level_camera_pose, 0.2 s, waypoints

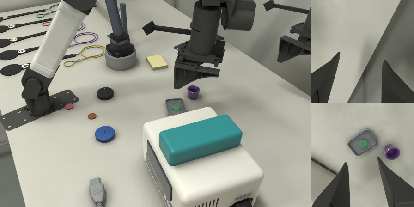R 62 435 632, -3 100 0, 27 1 96, 52. L 369 428 742, -3 100 -1, 78 3 63, 75. Camera 536, 0 63 78, 100 -1 0
R516609408497600500527501596052 L592607436497600499578503563075

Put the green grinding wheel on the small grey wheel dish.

done
